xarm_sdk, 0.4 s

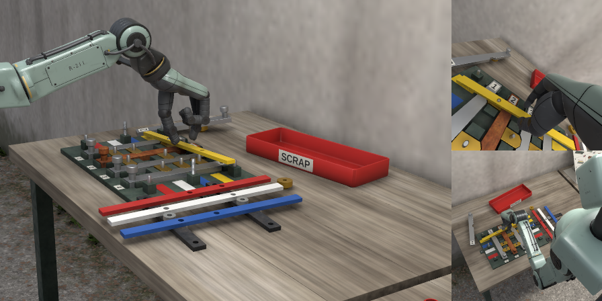R 633 -93 51, 4 -1 -100, 99 -10 4, 12, tips 19 34 148, 21 79 149, 8 53 89, -14 49 79. Base. Camera -262 -1365 501, 59 75 -30, 78 -62 1
arm.set_servo_cartesian([633.0, -93.1, 51.4, 177.5, 0.1, 84.4])
arm.set_gripper_position(92)
arm.move_thumb(19.2, 34.1, 148.2)
arm.move_index(20.8, 78.6, 149.5)
arm.move_middle(8.1, 52.6, 89.4)
arm.move_ring(-13.9, 48.7, 79.3)
base.move(0.0, 0.0, 0.0)

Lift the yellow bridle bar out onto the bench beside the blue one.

arm.set_servo_cartesian([635.3, -95.0, 37.8, 177.5, 0.1, 84.5])
arm.set_gripper_position(65)
arm.move_thumb(19.2, 38.1, 149.2)
arm.move_index(20.8, 75.6, 150.5)
arm.move_middle(8.0, 52.7, 89.3)
arm.move_ring(-13.8, 48.7, 78.8)
base.move(-0.1, 0.0, 0.0)
